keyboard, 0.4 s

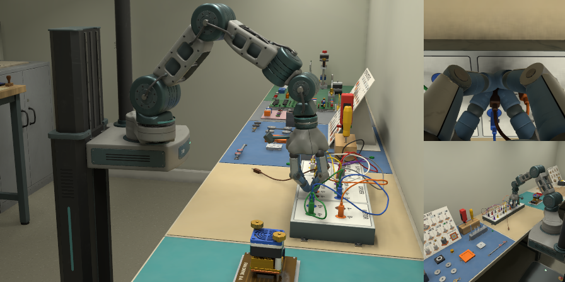R 256 457 1334, 9 100 -2, 83 -7 55, 4, tips 0 -6 155, 10 0 156, 0 18 155, -16 0 154. Base. Camera 525, 0 24 97, 100 -1 0

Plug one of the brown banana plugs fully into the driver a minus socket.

> r1 i1 j3 z10 thumb 0 -41 20 index 50 0 33 middle 0 39 28 ring -40 0 28
